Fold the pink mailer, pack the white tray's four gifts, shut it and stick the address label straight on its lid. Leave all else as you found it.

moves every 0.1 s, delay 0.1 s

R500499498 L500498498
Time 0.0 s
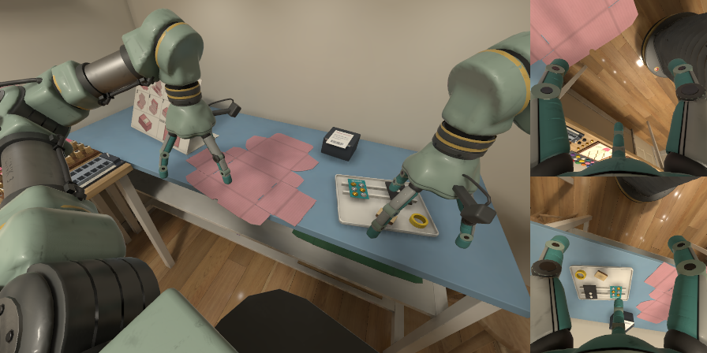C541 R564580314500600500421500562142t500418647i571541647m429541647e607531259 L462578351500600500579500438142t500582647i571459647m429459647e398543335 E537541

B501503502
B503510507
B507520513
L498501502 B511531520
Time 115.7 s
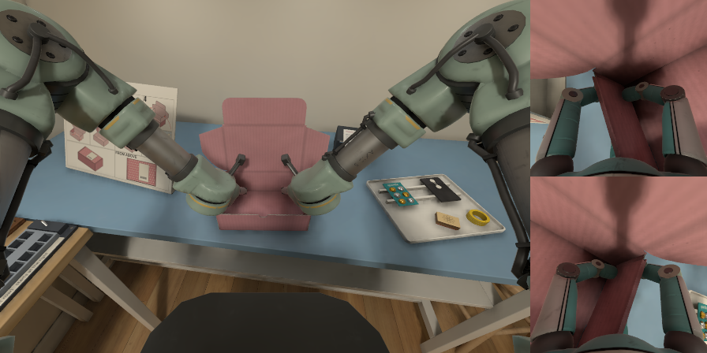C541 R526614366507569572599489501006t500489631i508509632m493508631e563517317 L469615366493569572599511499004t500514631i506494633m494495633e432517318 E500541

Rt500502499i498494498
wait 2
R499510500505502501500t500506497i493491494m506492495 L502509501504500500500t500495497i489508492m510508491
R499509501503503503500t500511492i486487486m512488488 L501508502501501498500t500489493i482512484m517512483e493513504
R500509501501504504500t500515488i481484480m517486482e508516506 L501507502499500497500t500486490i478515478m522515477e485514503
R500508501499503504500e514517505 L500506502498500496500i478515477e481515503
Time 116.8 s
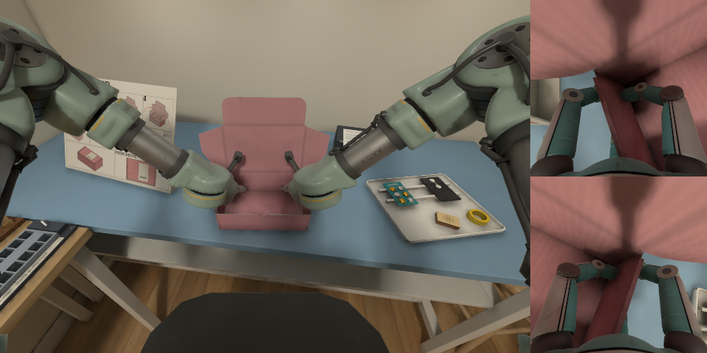C541 R526615366504572569600497497004t500490631i506508631m494508630e570521317 L469615366497574568600504499003t500512630i506494632m495494632e424520318 E500541

R500510501e512517504 L501508502e486516502
R500511501498499501500t500515489e509516504 Le489516503
Re505512503 L501509502
hold
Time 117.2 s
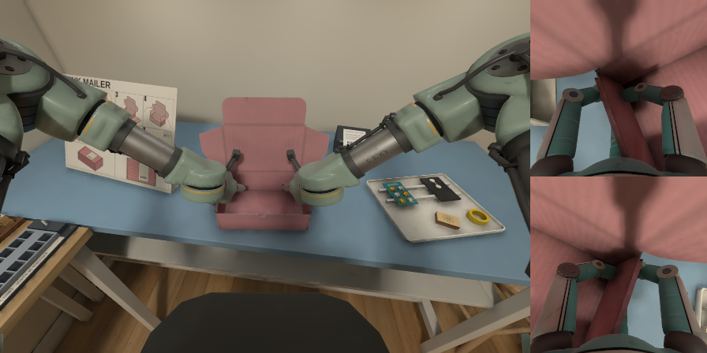C541 R526615366503574568600500497004t500490631i506508630m495508630e575524317 L469615367500575566600501499003t500513631i506494632m496494632e419523318 E500541

hold
hold
hold
R500508501499497498500e504507502 L500507501501505501500
R500505500499493496500e506507501 L500505500502508502500e492507500
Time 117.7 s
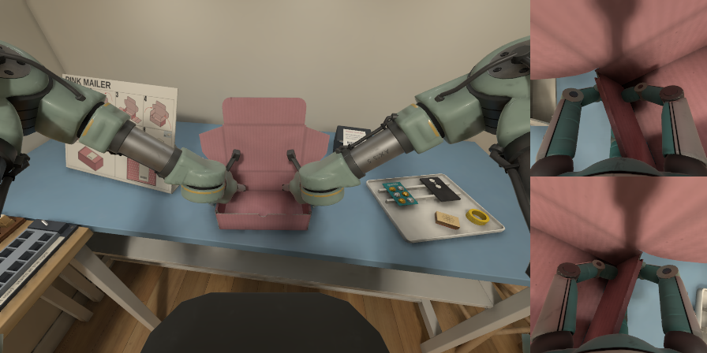C541 R526615367502574568600500497004t500490631i506508630m495508630e576524317 L469615367500575566600501499003t500513630i506494632m496494632e418524318 E500541

R500503500499489493500e510507500 L500503500502513506500e488509499
R500502500500485491500e512508499 L499502500502517508500e485511499
R500502500501482489500e514510499 L499502500503520510500i477516477m522516477e483513499
R501502500502480490500t500515488e516511499 L499502501504521509500e479514498
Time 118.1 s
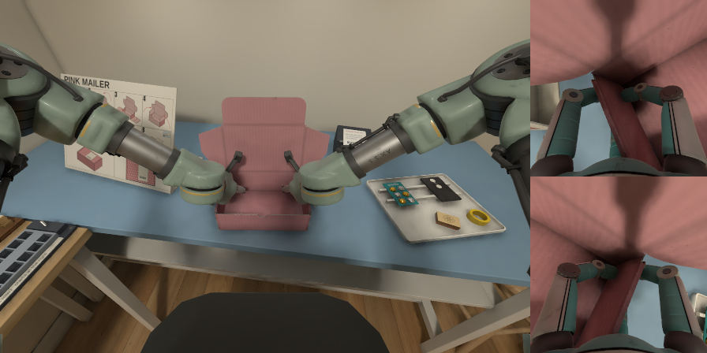C541 R526614366502574567600493505004t500490631i506509631m494509630e577525316 L469615366500575566599508491003t500512631i505493632m495494633e417524317 E500541

R501503500502483493500i483483481 L498502501503519505500t500486489m523517476
R502503500 Li478518476
Rt500515488i483481480m519483481 L497503500502513497500m524518475
Ri483482481 Lt500486489
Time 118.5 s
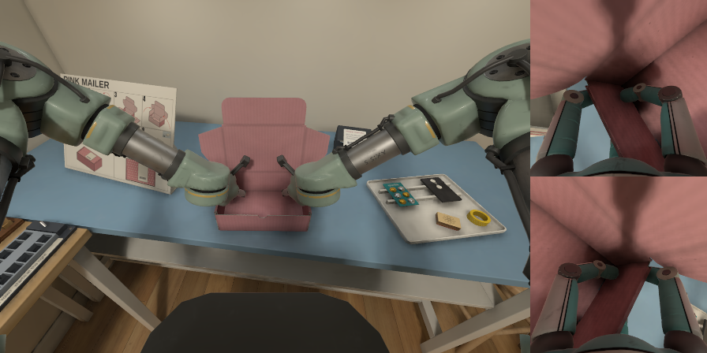C541 R525615365505574567597481514005t500491631i504511631m493510631e575525316 L470615365497574567596520482004t500511631i504492633m494493633e419525317 E500541

hold
Ri483482480
hold
R503502500e525512495 Li478519475e470513493
Re526513494 L497502501e470514492
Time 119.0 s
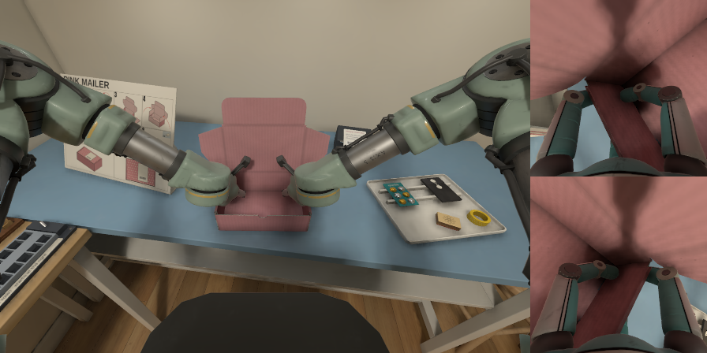C542 R525615365505574568597480514005t500491632i504511631m493510631e575525316 L470615365497574567596521482004t500511631i504492633m494493634e419525317 E500541

Re526513492 Le469515490
Re525513491 Le469516489
Re525514490 Le469516488
Re526515489 Le469517487
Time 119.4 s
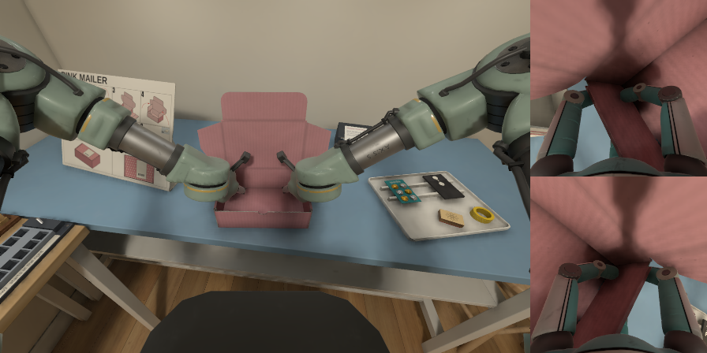C542 R526611365505574568597480514005t500491632i504511631m493510631e576522315 L470611365497574567596521482004t500511631i503492633m494493634e418522316 E500541

Re526515488 Le468518486
Re526516487 Le468519485
Re526517486 Le468519484
Re527518486 Le468520484
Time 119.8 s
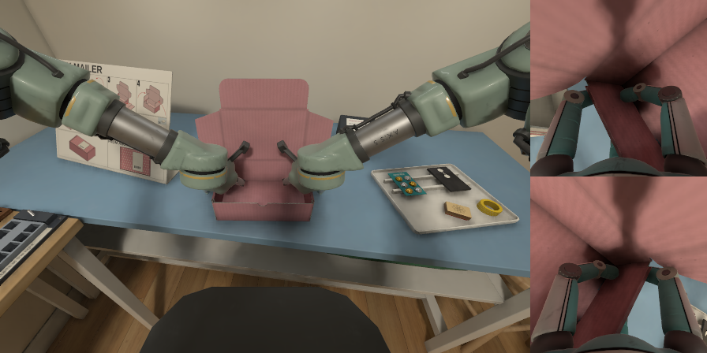C542 R525603365505574568597480514005t500491632i504511631m493510631e577516313 L470603365497574567596521482004t500511631i503492633m494493634e418516314 E500541

Re526519486 Le469521484
Re526519486 Le468522484
Re526520486 Le469522484
Re526520487 Le469522485
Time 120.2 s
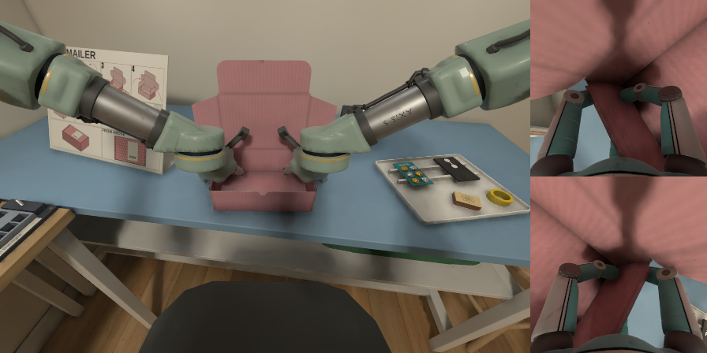C542 R526594365505574568597480514005t500491632i504511631m493510631e578510309 L470594365497574567596521482004t500511631i503492633m494493634e417509310 E500541

Re525520488 Le469521486
R502503501e525518490 L497503500e470521488
Re524517491 Le470520490
hold
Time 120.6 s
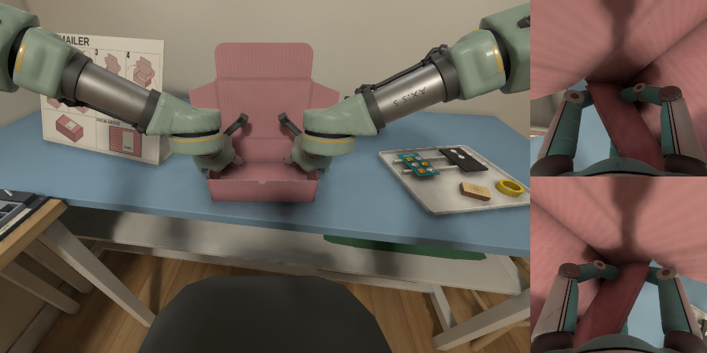C541 R525586365505574567597480514005t500491632i504511631m493510631e578505306 L470586365497574567596521482004t500511631i503492633m494493634e416504306 E500541

hold
hold
hold
R501502500500494504500 L498503500501508494500
R500502500500497505500 L499502499501505494500
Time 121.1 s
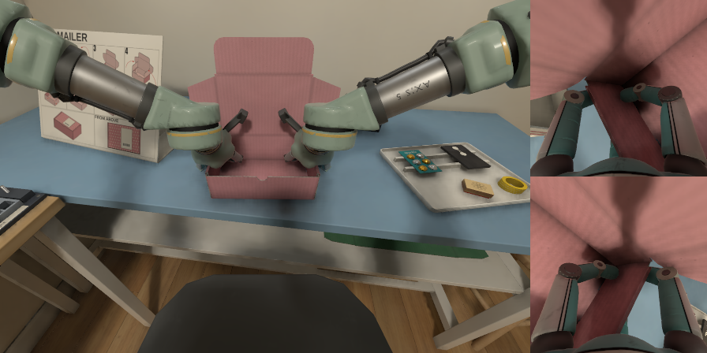C541 R525585365505574568597480514005t500491632i504511631m493510631e579504304 L470585365497574567596521482004t500511631i503492633m494493634e416504305 E500541

R500502500501496507500t500516487i483482481 L499502499502506492500
R500501500503495508500 L499502499503507491500
R500501500503494508500i483482480 L499502500504508490500m525518474
R500502500504493508500 L499502500504508490500
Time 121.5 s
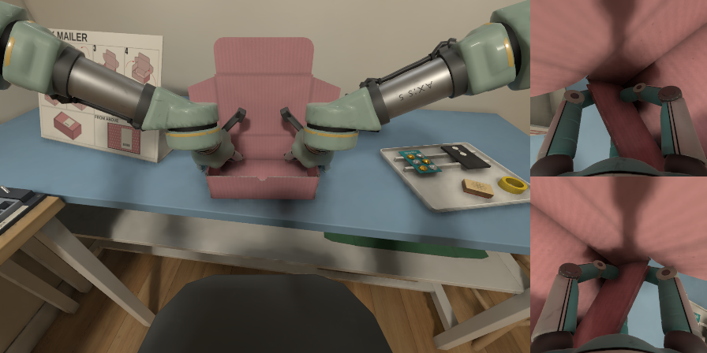C542 R525585365504574568598484512005t500492632i504511631m493510631e580505304 L470585365498574567597517484003t500511631i504492633m494493634e414505305 E500541

hold
L499503500504510493500
L499503500
hold
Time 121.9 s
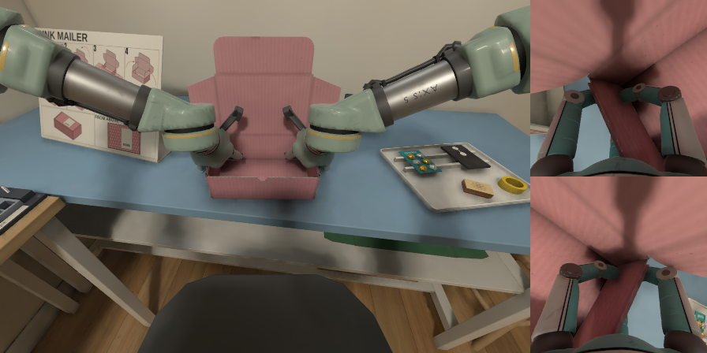C541 R525584365502573569599488510005t500492632i504511632m493510631e582506305 L470584365500573568598513486003t500510631i504492634m494493634e412506305 E500541

R500503500503492504500
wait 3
R500502500498496502500 L499502500499505497500
R500501500494499500500 L500501500495501500500
R500500501491498501500 L500500500492501499500
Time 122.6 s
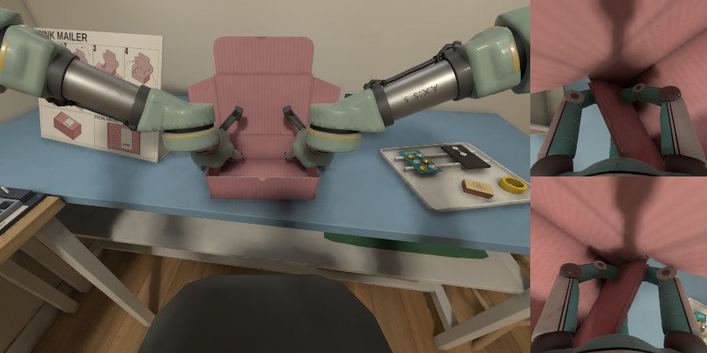C542 R525585365502573568599488510005t500492632i504511632m493510631e581506304 L470585365499574567598513487003t500511631i504492634m494493634e413505305 E500541

R500500500490496502500 L501500500491504498500t500485488
R499500500492494504500 L501500500492507496500
R499500499495493504500 L501501499495508496500
R499501498499494503500t500516485 L501501499499507496500
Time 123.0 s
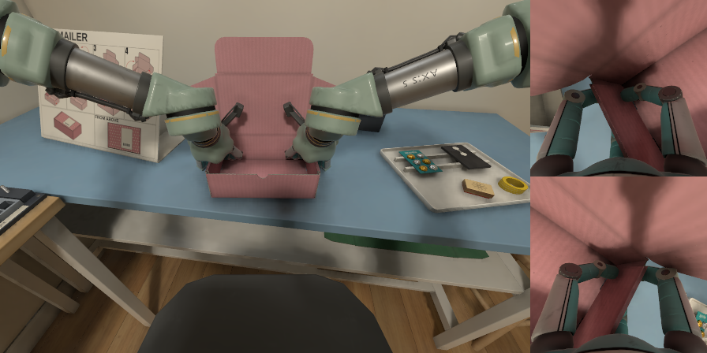C542 R526584365501580560599490512004t500491632i504510632m493509632e583506304 L469584365499580560598512486003t500512632i504493634m494494634e413505305 E500541

R499501498502496502500 L502501499502504497500
L502501499
L502501499502502499500
R498501499500498500500
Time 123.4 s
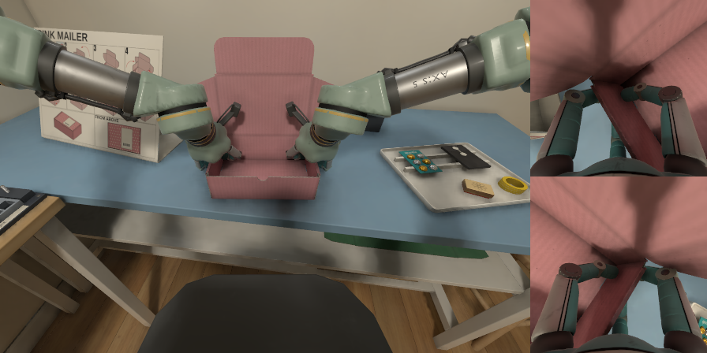C542 R526585365497580560599492515004t500491632i504510632m493509632e586507303 L469585365504580560598509482003t500512632i504493634m494494634e409507304 E500541

Rt500517484
Ri483483480
hold
R499501499501498500500t500514487i487485485m516486485 L502501499502502500500t500487490i481515480m521515479
R499501499503499500500t500511490i491487490m512488489 L502502499504502500500t500490492i485513484m518513484
R499502499505499500500t500509491i493488492m510489491 L502503499505502500500t500492494i487512488m515511487
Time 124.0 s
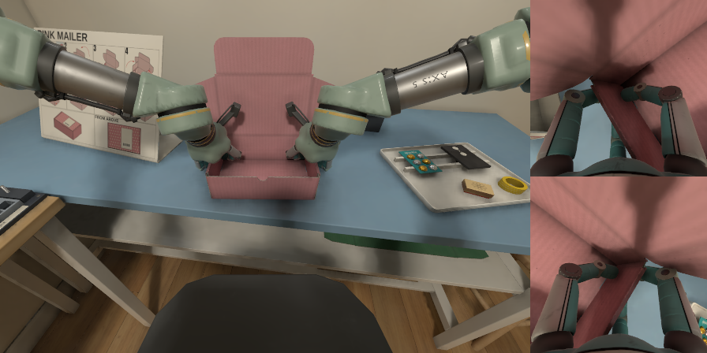C542 R526585365497580560599492515004t500491632i504510632m493509632e586507303 L469585365504580560598509482003t500512632i504493634m494494634e409507304 E500541

R499503499506499500500t500508493i495489494m508490493 L502504499507502499500t500494495i489511489m514510489
R498504499507498500500t500507493i497490495m507491494 L502505499507502499500t500495496i490510491m512510490
R498506499507498500500t500507494i498491496m506492495 L502506499508502499500i491510491m511509491
R498507500508498500500t500506494m505492495 L502508500508502499500t500496497i492509492
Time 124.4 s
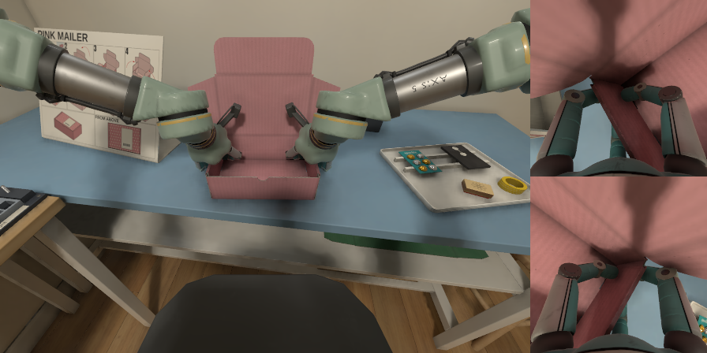C541 R526584365498578563599491514005t500491632i504510632m493509632e585507304 L469584365503578562598510483003t500512632i504493634m494494635e410506305 E500541

R499508500509498500500t500505496m504492496 L502509500509503499500m510508492
R499508500509497500500t500503498 L502509500510503499500t500497498i493509493
R499509500i498491496m504492496 L501509500
L501510500m510509492
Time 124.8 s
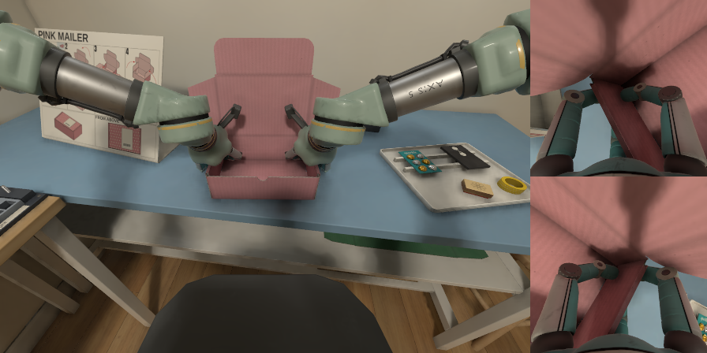C541 R526585365499576566599490512005t500491631i504511632m493510632e584507305 L470584366503576565598510484004t500512632i504492634m493493635e410507305 E500541

R500509500507496501500 L500510500508504500500t500498498
Ri498491496
Rm503492497
Lm510509493
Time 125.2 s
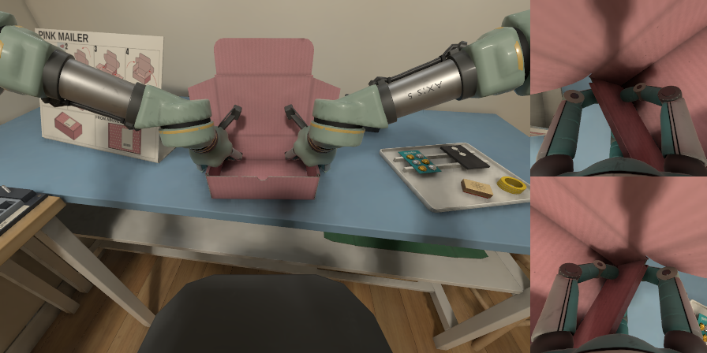C541 R525585366499575566599491512006t500491632i505511632m493510632e584507305 L470584366502575566598511485004t500511631i504492634m493493635e411507306 E500541

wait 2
R500506499505498501500t500501499i499496498m502496498 L500507500505503498500t500499500i497505497m505505497
R500504498504499502500t500501500i499500500m501500500 L500505500504502497500t500500501i499500500m501500500e495506500
R500502498503501502500t500498500i501501500m499501500 L500502500503501497500t500502500i501500500m499500500e495505499
R501499497503502503500t500497500i502501500m497501500 L500500500503499497500t500503500i502499500m498499500
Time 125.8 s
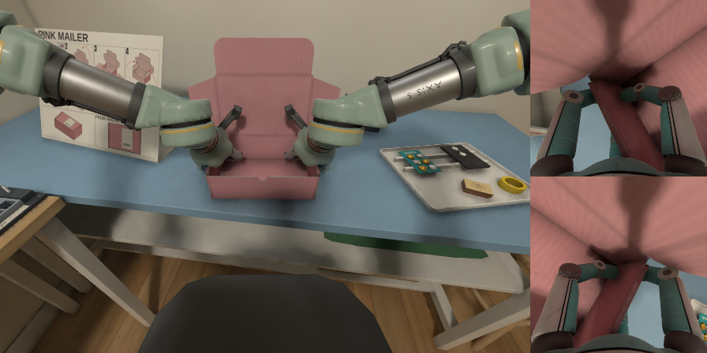C541 R525585365500575566599491511007t500491632i505512632m493511632e584507305 L470585365502576565598510485006t500511632i505491635m493492636e411507305 E500541

R502496497501503503500t500495500i503501500m496501500 L499497500502498497500t500505500i503499500m497499499
R502494496500503503500t500492500i508501500m493502500 L499495500501498497500t500508500i511497499m491497498
R501492496499503503500t500489501i513503500m490502501 L499493499500497497500t500511501i516495497m489496497
R501492496499503502500i511499500m492500501 L500492499499497497500t500506501i512498498m491497498
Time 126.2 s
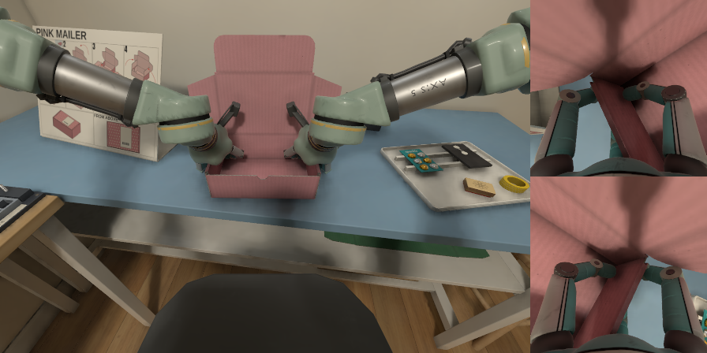C542 R526583364500576565600494507015t500486632i509514632m489512632e584507303 L470583365503576565599507488015t500517632i509489635m489490635e410506304 E500541

R500494497499503502500m495499500 Li506501499m495499499
Ri502497500
Rm499499500 L500498499500500499500m500501500
Ri500499500
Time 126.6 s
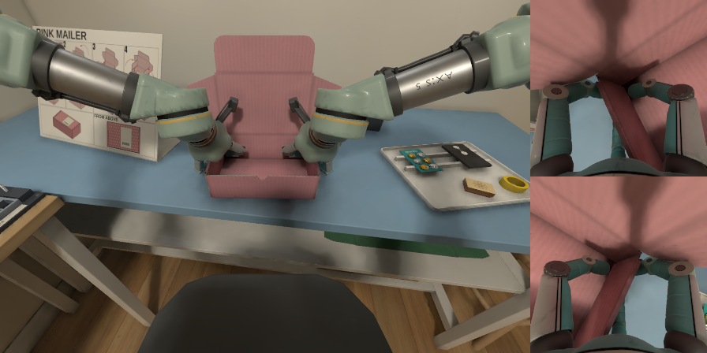C542 R526582363500577564600496504029t500477633i519513632m481512632e585506303 L470582365503576564599504491031t500523633i520488633m480488633e410505303 E500541

hold
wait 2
Li499501500
Lt500499499
R500498498
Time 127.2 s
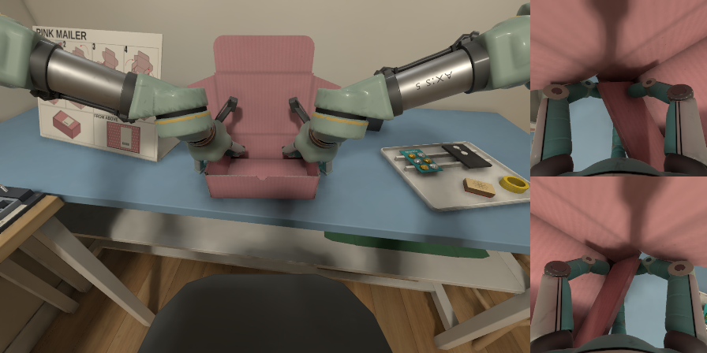C542 R526582363500577564600496504029t500477633i519512632m480512633e585506303 L470582365503576564599503491030t500523633i520488633m481488633e409505303 E500541

Li500502500
hold
Lt500499500
hold
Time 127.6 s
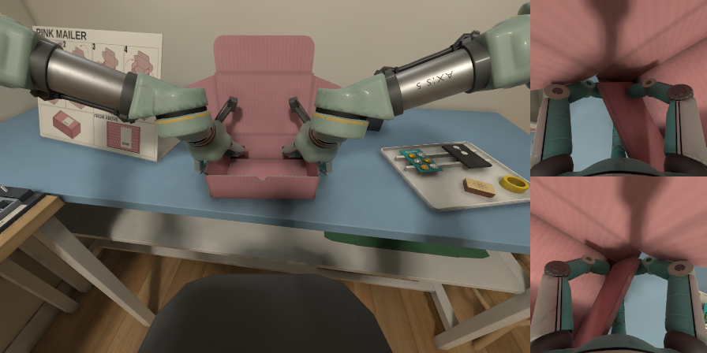C542 R526582363500577564600496504030t500477633i519512632m480512633e585506303 L470582365503576564599503491030t500523632i520489633m481488633e409505303 E500541

hold
hold
Ri500499500 L500499499499502501500i495503500m504503500
L500500500498504502500
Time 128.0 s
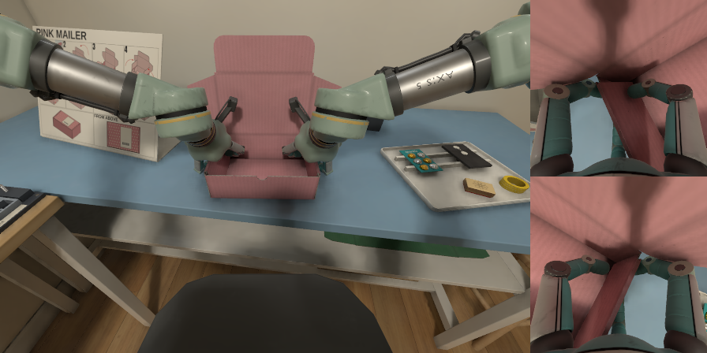C542 R526582363500577564600496504030t500477633i519512632m480512633e585506302 L470582365503576564599504491029t500522632i520489633m481488633e409505303 E500541

Ri501499500 L500501500497505502500t500501500m505503499
L499502500497505502500i495503499m505503499
L499503500497506502500i495504499m505503500
L500503500498506502500i495504499m504502500
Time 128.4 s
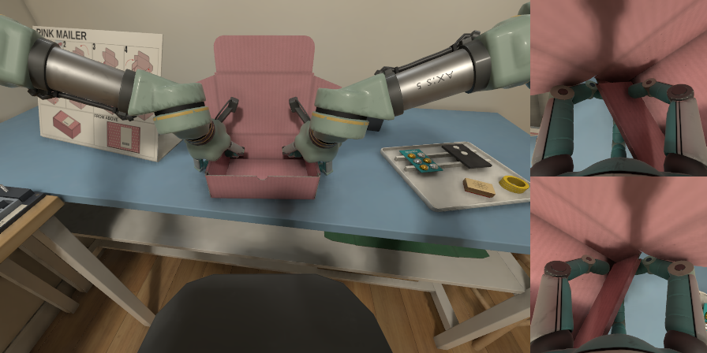C542 R526582363500577564600496504030t500477633i520512633m480512633e585506303 L470582365505579562599505485022t500523633i515490633m487492632e409506303 E500541

L500502500498506502500i495504499m504502500
Ri500498500 L500502500498505501500t500499500m504502500
L500501500498504501500i496504499m504502500
Li496504499m504503500
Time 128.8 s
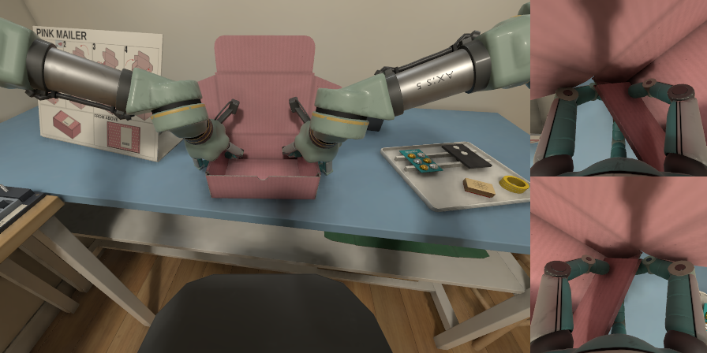C542 R526582363500577564600496504030t500477633i520512633m480512633e585506303 L470583365507580559597507479015t500523633i511492633m491495633e407506303 E500541

L501500499i496504500m499500500
Li496504499
Li496505499
Lt500496499i498504497m503502498
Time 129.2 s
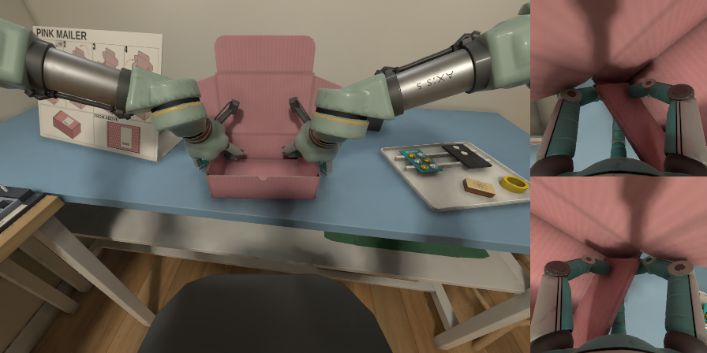C542 R526582363500577564600497504030t500477633i520512633m480512633e585506303 L470583365508581559597507477013t500523633i507493634m491495633e407507303 E500541

Lt500492497i493506493m509505494
Lt500490495i489509489m512507491
R500499499i500497500 Lt500492496i489509490m512507491
Lt500493497i488508490m512507491
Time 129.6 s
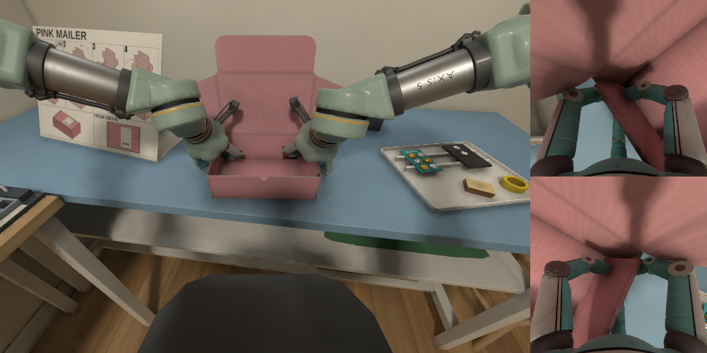C542 R526582363500577564600497504030t500477633i520513633m480512633e585506302 L469584365508581558597507478004t500516630i506496632m494497631e407507303 E500541

L502499499501500500500t500495498i490507492m511506493
Ri500496499 L501500499504500500500t500496499i491506494m510505494
L501501499506500500500t500497499i492505494m509505494
Rt500500499 L501503499508500500500i493505495m508504495
